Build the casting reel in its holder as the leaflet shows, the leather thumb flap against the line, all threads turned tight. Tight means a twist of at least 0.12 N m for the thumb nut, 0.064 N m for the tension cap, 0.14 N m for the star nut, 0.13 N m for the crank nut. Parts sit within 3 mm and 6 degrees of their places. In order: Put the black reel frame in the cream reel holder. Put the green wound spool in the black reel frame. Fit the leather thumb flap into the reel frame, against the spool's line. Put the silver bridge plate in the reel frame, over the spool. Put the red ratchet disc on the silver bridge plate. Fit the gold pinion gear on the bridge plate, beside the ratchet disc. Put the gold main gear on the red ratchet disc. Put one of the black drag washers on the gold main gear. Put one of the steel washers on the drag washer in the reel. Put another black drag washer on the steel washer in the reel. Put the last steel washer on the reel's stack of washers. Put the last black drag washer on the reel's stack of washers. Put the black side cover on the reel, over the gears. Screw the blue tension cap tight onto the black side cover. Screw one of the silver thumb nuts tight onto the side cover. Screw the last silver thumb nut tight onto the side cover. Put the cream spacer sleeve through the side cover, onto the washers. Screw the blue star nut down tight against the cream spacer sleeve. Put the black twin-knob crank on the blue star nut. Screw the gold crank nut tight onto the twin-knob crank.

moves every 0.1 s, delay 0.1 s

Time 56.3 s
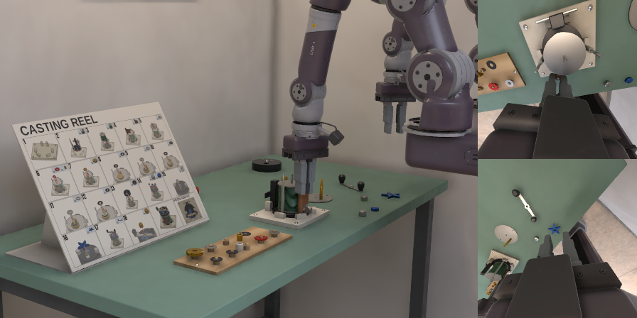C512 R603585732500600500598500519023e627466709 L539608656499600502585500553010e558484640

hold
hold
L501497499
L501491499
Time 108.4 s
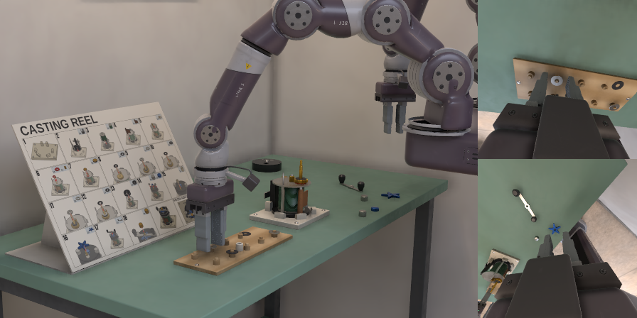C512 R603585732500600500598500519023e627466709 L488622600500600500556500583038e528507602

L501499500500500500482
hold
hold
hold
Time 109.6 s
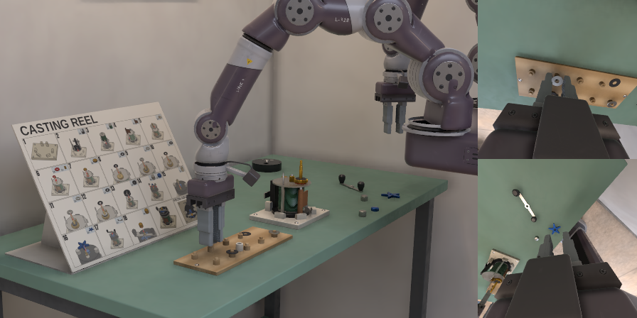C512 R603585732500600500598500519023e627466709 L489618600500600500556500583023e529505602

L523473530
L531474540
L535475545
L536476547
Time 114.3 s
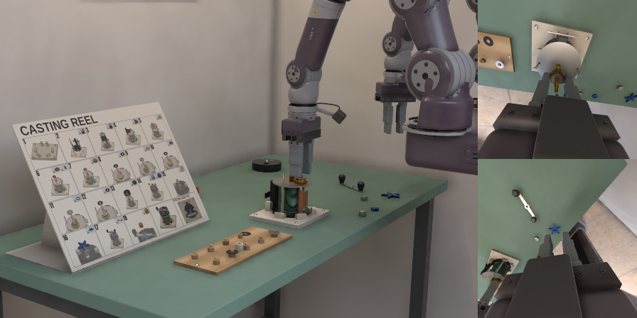C512 R603585732500600500598500519023e627466709 L537598665500600500556500583032e562481641

L497469491500503500506
L490475477500509500500
L482486463500514499500
L475496452500515499500
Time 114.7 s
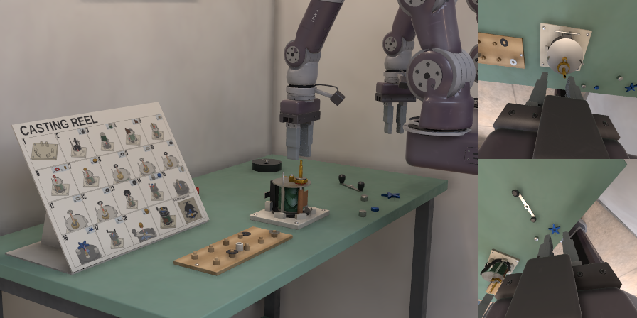C512 R604585732500600500598500519023e627467709 L535587659500600501563500578038e566473635

L473504447499515500500
L473508445499515501500
L473511446499516501500
L473514446499516500500
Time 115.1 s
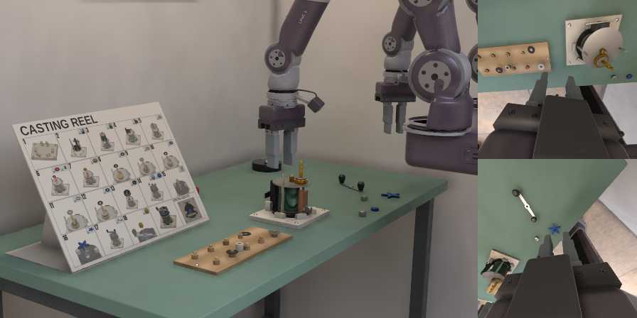C512 R603585732500600500598500519023e627467709 L523589638500600501578499562038e560473624

L474518446499516500500
L474520447499516501500
L474522447499516501500
L475524449499515501500
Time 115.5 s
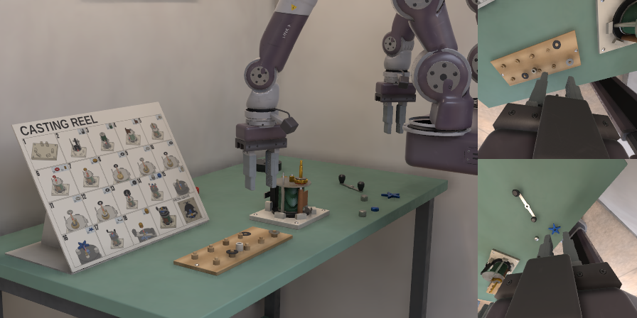C512 R603585732500600500598500519023e627467709 L511597617501600501590499543038e549479613

L477525452499514501500
L480524458499513501500
L484523467499511501500
L489522476499508501500
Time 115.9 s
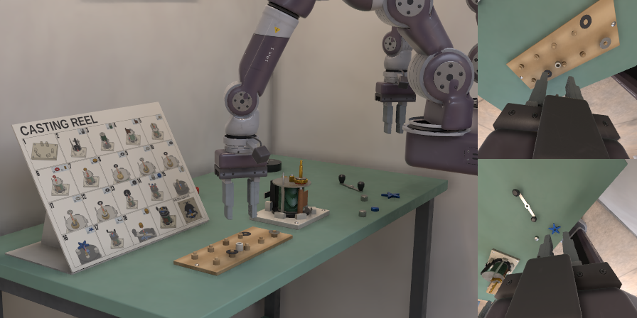C512 R603585732500600500598500519023e627466709 L502607598501600501597499524038e540489602

L493519485
L497514493
L500508498
L501503500500501500500
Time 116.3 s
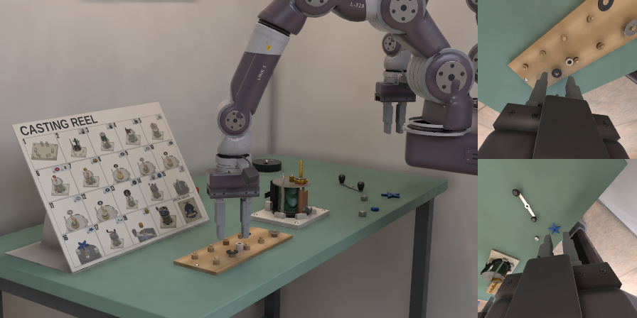C512 R603585732500600500598500519023e627466709 L499614593500600500598500519038e535496598

hold
hold
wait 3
L501503499
L501508499500499500500
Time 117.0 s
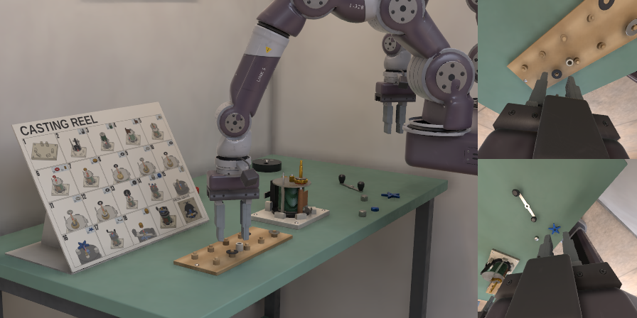C512 R603585732500600500598500519023e627467709 L499615593500600500598500518038e534497598

L501513499
L500514499
L501511500
L501507500
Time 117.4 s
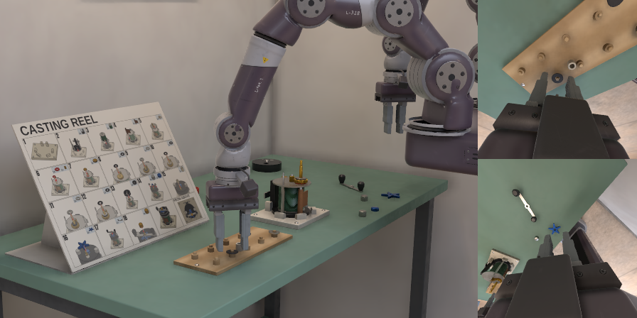C512 R603585732500600500598500519023e627467709 L499620592501600500598499519038e532501597

hold
L501500500
hold
L502499500500500501482
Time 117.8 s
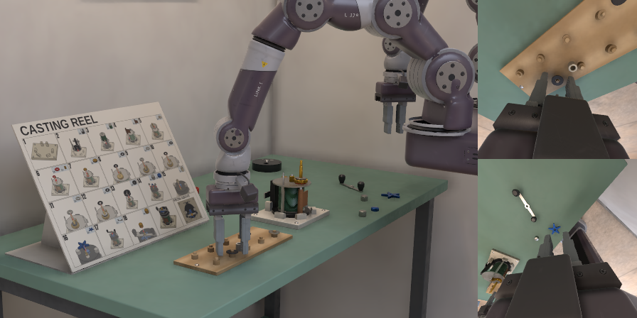C512 R603585732500600500598500519023e627466709 L499622592501600500598499519038e532503597

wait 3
L501499500500500500497
hold
hold
L501493500
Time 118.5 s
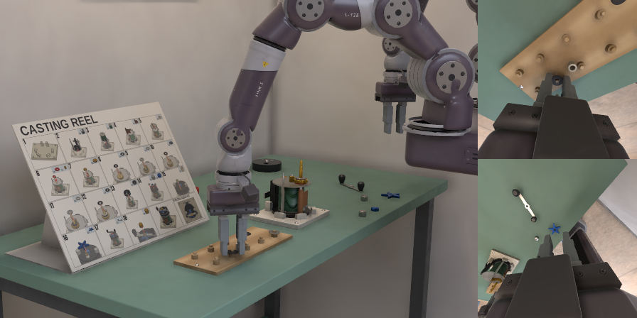C512 R603585732500600500598500519023e627467709 L499622592500600500598500519023e532503597

L502486502500499500500
L506479510500495500500
L511476520500491500500
L519474534500488500500
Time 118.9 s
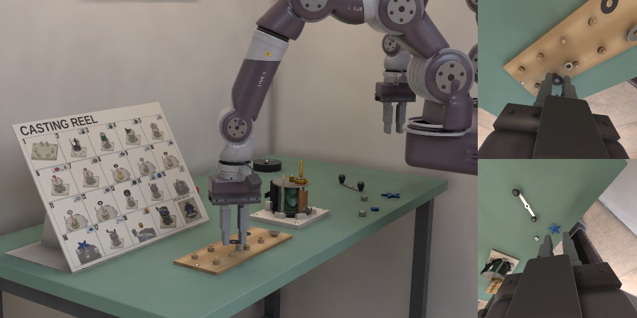C512 R603585732500600500598500519023e627467709 L500616595500600500597500524023e534498598

L525474544500487499500
L528475550500486499500
L528477552501485499500
L529477553501484500500
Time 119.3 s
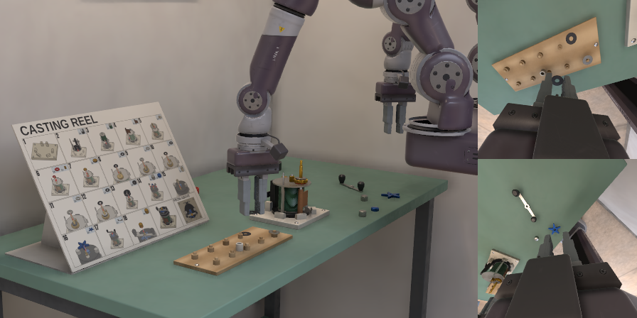C512 R603585732500600500598500519023e627467709 L510606613500600499591501542023e541487609

L529477552501484500500
L528477552501484499500
L528477552501485499500
L528477552501485500500
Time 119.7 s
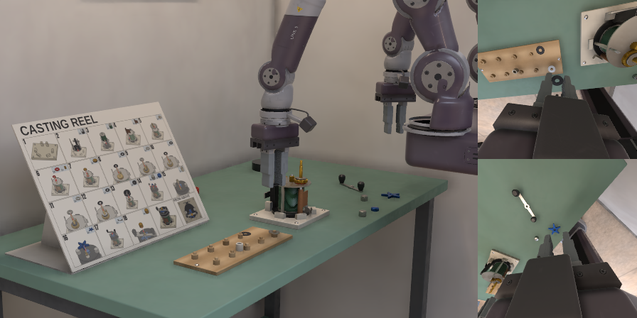C512 R603585732500600500598500519023e627467709 L522596635500600499579501562023e553479622

L528477550501485500500
L526480547501486499500
L523484542501487499500
L519491535501489499500
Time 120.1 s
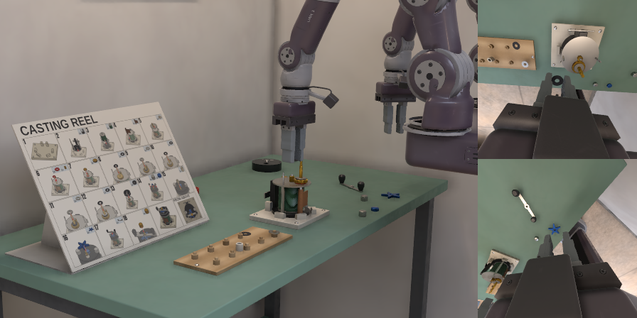C512 R604585732500600500598500519023e627467709 L533588655499600499564501577023e564473631

L514499526501492499500
L508505516
L504507506501498500500
L501505501
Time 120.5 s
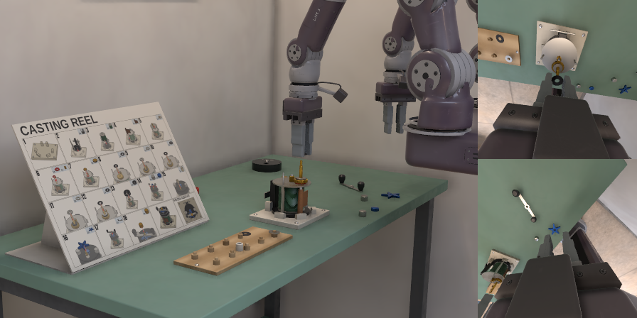C512 R603585732500600500598500519023e627467709 L538588665500600499557500582023e567473636

hold
hold
hold
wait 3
L500503498
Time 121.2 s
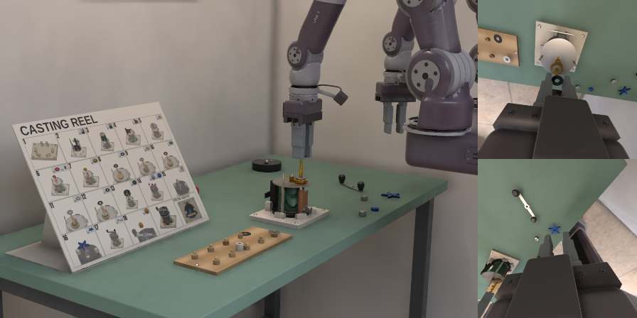C512 R603585732500600500598500519023e627467709 L538589665500600500556500583023e567474637

L500507498
L500511498
L500515499
L501518499
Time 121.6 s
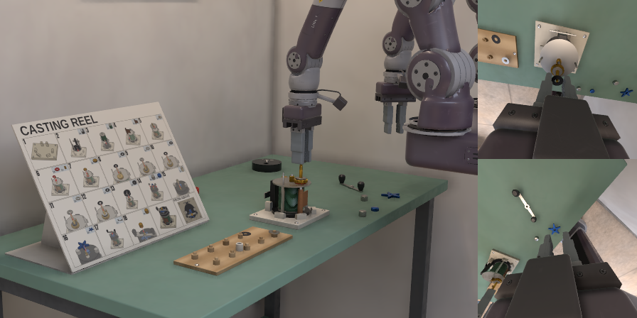C512 R603585732500600500598500519023e627467709 L537592665500600500556500583023e565476638

L501519500
L501515499
L501509499
L500503499
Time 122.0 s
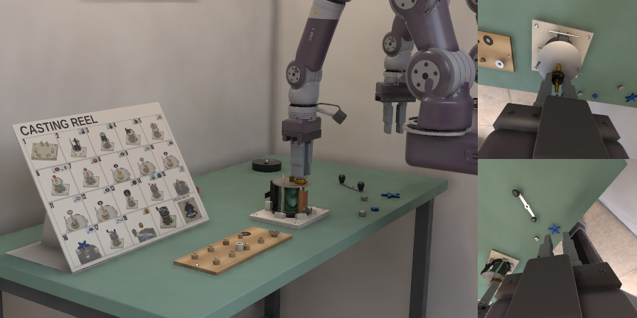C512 R603585732500600500598500519023e627466709 L537600665500600500556500583023e562481641

L501501499
hold
hold
L500499499500500500510
L500499499500500500509
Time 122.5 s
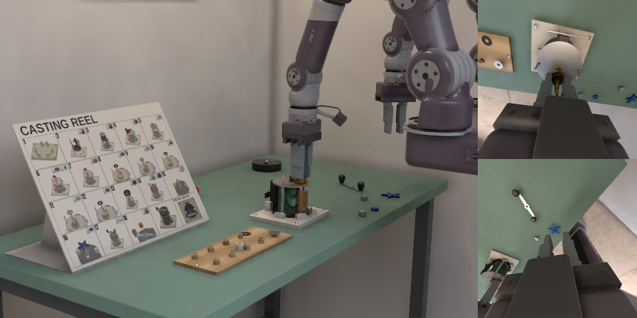C512 R603585732500600500598500519023e627466709 L537601665500600500556500583023e562481642

hold
hold
L501498500
L501494500
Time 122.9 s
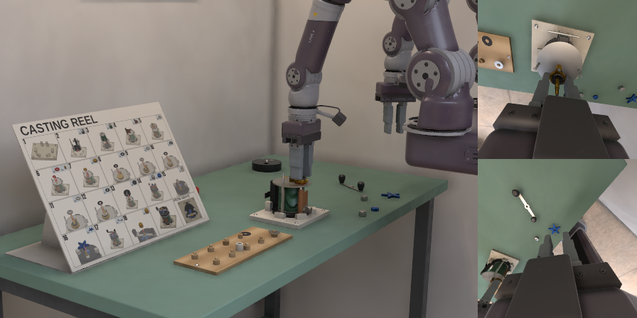C512 R603585732500600500598500519023e627466709 L537600665500600500556500583032e562481642

L501487499
L500477499
L499469497500500500506
L496470485
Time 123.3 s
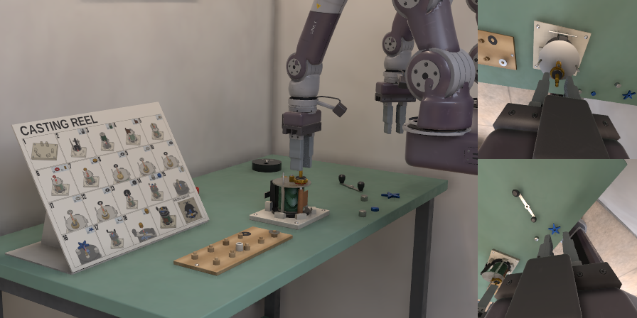C512 R603585732500600500598500519023e627466709 L537594665500600500556500583032e564478640

L490477471
L484491458
L480504450
L480515447
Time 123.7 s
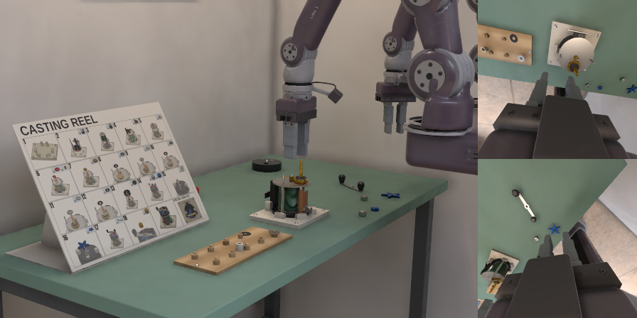C512 R604585732500600500598500519023e627467709 L532587652500600500556500583038e566472630

L481522449
Re501500500 L483528454e469515484
L485531460
L489534471
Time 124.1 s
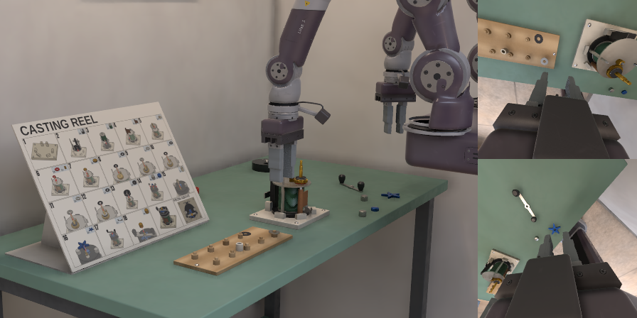C512 R603585732500600500598500519023e627467709 L524596632501600501556499583038e556476622

L494535482
L498532490
L500527495500500501500
L501520497
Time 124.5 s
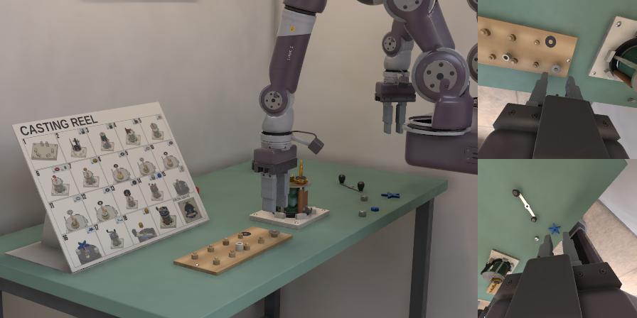C512 R603585732500600500598500519023e627467709 L521610625500600500556500583038e545486620

L500511499
L501505500500500500500
hold
hold
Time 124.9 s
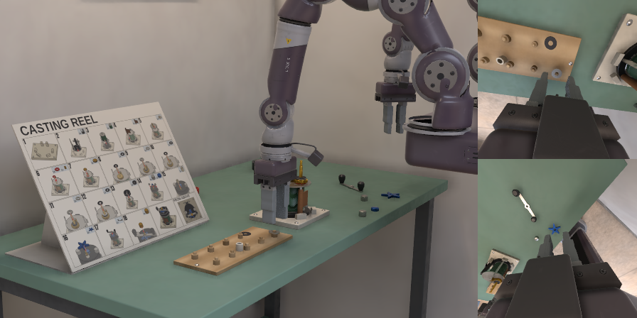C512 R603585732500600500598500519023e627467709 L521615625500600500556500583038e542490620

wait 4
L500503499
L500508498
L500512499
L500514499
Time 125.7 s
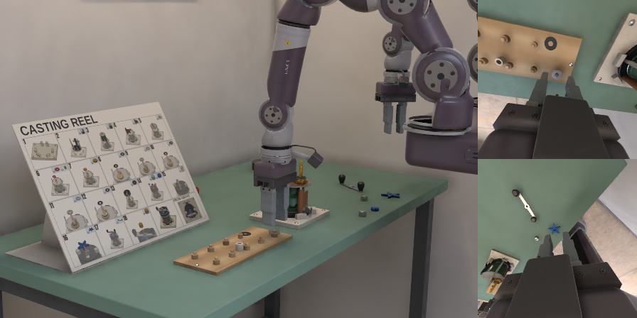C512 R603585732500600500598500519023e627467709 L521616625500600500556500583038e541492620

L500511500
L501507499
hold
L501500500
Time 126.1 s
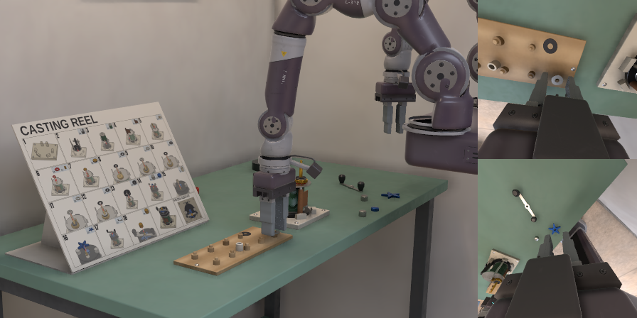C512 R603585732500600500598500519023e627467709 L521621625500600500556500583038e538496621

hold
L501500500500500500483
hold
hold
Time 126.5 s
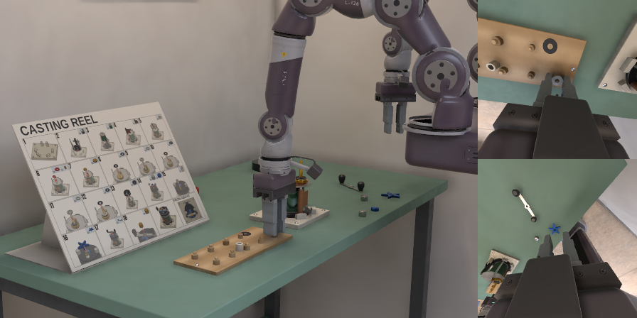C512 R603585732500600500598500519023e627467709 L521622625500600500556500583023e538497621

hold
L501499499500500500496
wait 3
L501494500
L501487500
L502478502
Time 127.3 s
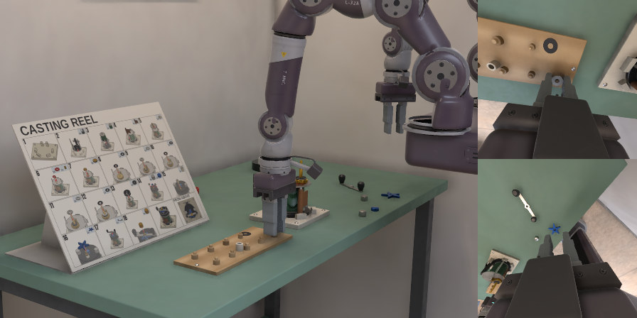C512 R603585732500600500598500519023e627467709 L521621625501600500556500583023e539496621

L504470507
L508463518
L513461528
L516462538
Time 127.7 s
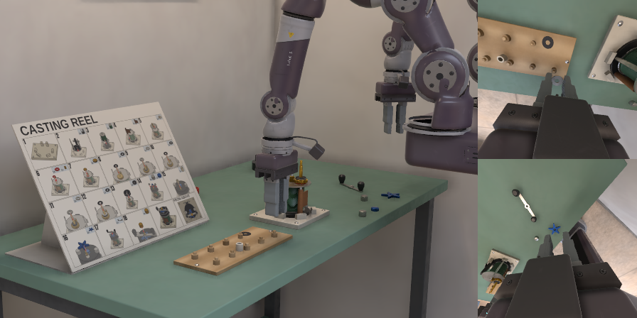C512 R603585732500600500598500519023e627467709 L522610628500600500556500583023e545486622

L519466544
L520470546
L519472545501500500500
L518475541
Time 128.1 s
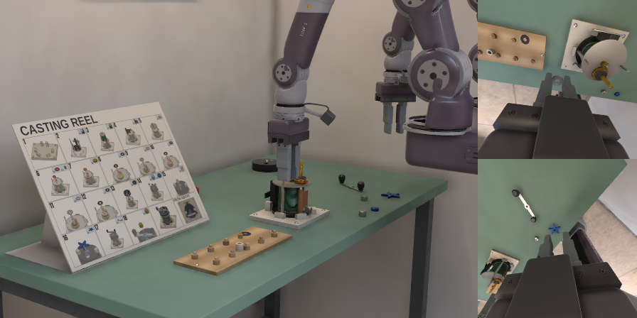C512 R603585732500600500598500519023e627467709 L529595646500600499556501583023e558476629

L517478537
L513488530
L510497524
L506504514
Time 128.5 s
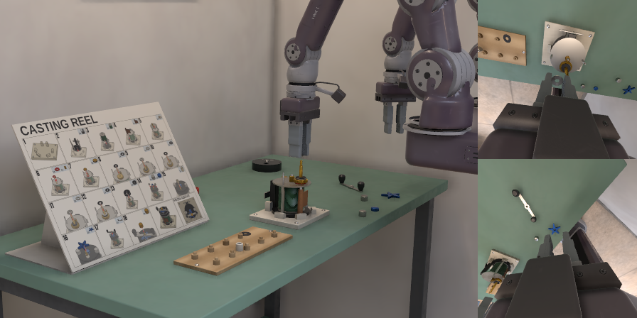C512 R604585732500600500598500519023e627467709 L536587661500600500556500583023e567472635

L503506505
L501504500
hold
hold
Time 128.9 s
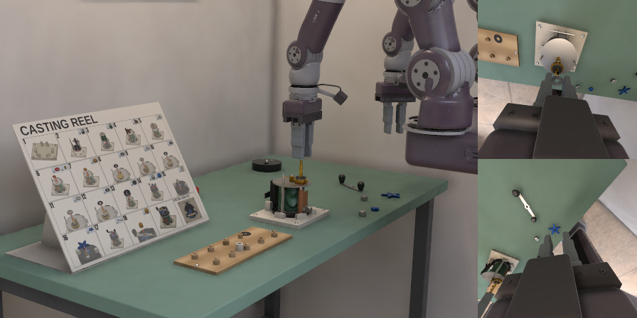C512 R603585732500600500598500519023e627467709 L537589665500600500556500583023e566474637

hold
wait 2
L500503499
L500507499
L500511499
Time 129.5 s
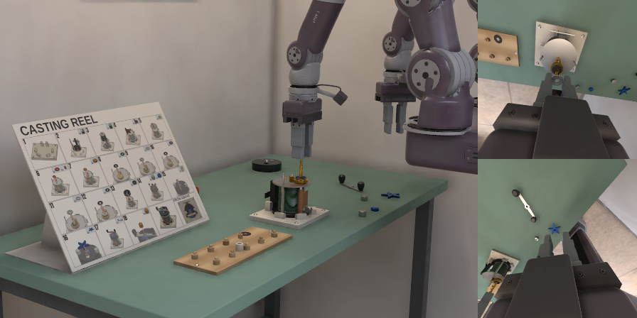C512 R603585732500600500598500519023e627467709 L537589665500600500556500583023e566474638

L500515499
L501518499
L501518499
L501514499
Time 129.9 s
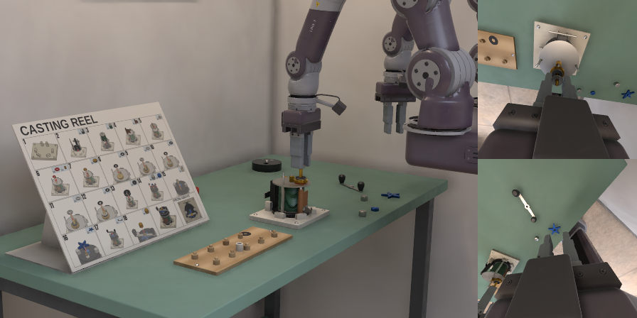C512 R603585732500600500598500519023e627467709 L537595665500600500556500583023e563478640

L501509499
L501505499
hold
hold
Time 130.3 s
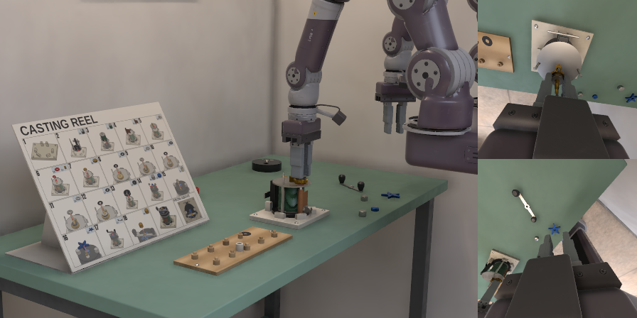C512 R603585732500600500598500519023e627467709 L537600665500600500556500583023e561481642

hold
L500499499500500500510
L500499499500500500509
hold
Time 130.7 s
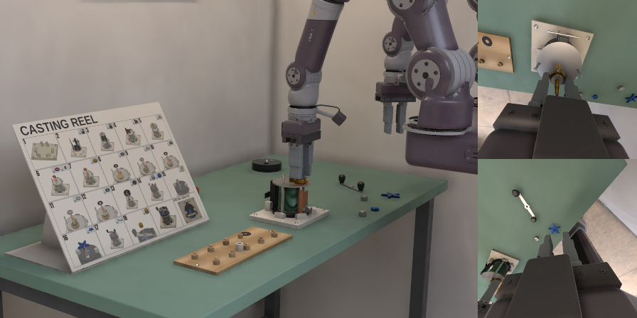C512 R603585732500600500598500519023e627467709 L537600665500600500556500583033e561481642

hold
L501496499
L501491499
L501482499
L501472499
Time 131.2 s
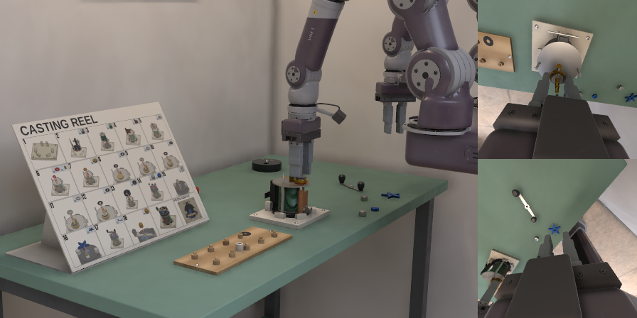C512 R603585732500600500598500519023e627467709 L537599665500600500556500583032e562480641

L496471494500506500506
L487478483500516500500
L476491471499525500500
L469504463499529500500
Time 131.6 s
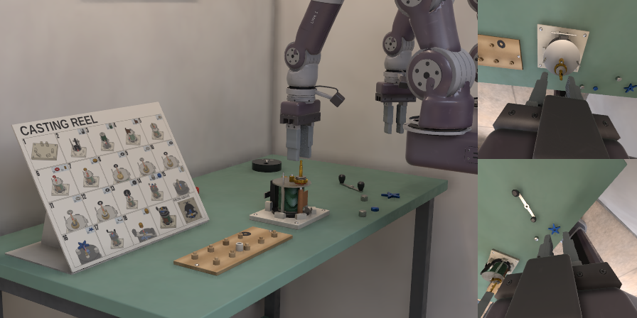C512 R604585732500600500598500519023e627467709 L535588662500600501564500576038e565473635

L466516459500531500500
L466524458500531500500
L468529460499531500500
L470532462499530501500
